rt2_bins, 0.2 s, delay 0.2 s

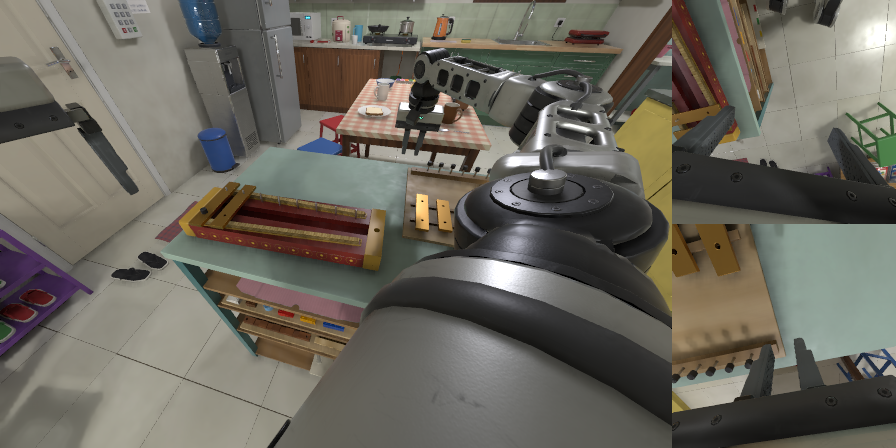R 321 -689 117, 5 -11 -99, 91 41 0, 25. L 428 -21 275, 0 0 -100, 0 100 0, 110. Base. Head -51 44. Camera 92 -63 428, 45 -55 -70, -77 -63 0

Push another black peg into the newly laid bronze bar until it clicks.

0 115 105 121 125 127 127 198 128 128 128 128 128 128 0 128 128 128 128 128
